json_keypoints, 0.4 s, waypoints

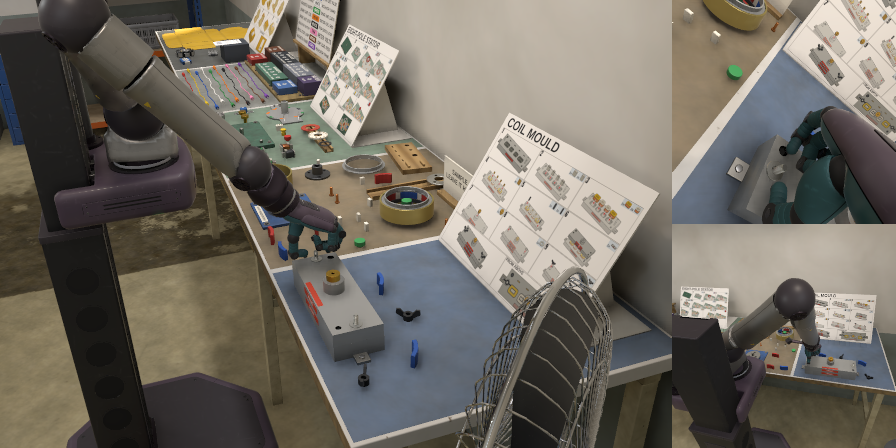R 339 -268 62, 0 -1 -100, 100 0 0, 19, tips 17 23 107, 17 70 108, 6 44 74, -10 40 66, -22 39 59. Base. Camera 46 -1335 706, 26 85 -46, 95 -32 -4
{"arm": {"points": [338.3, -266.8, 182.3, 319.2, -267.6, 62.3, 358.4, -267.5, 62.4], "thumb": [17.0, 22.8, 106.6], "index": [16.8, 70.5, 107.7], "middle": [6.5, 43.6, 74.0], "ring": [-9.7, 40.0, 65.9], "little": [-21.6, 38.6, 59.3]}, "base": [0.0, 0.0, 0.000]}

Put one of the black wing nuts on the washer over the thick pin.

{"arm": {"points": [338.1, -266.2, 226.0, 319.5, -267.0, 105.9, 357.7, -266.9, 106.1], "thumb": [16.5, 23.8, 106.3], "index": [17.3, 70.7, 107.6], "middle": [6.5, 43.5, 73.6], "ring": [-9.7, 40.2, 65.6], "little": [-21.5, 38.6, 59.5]}}
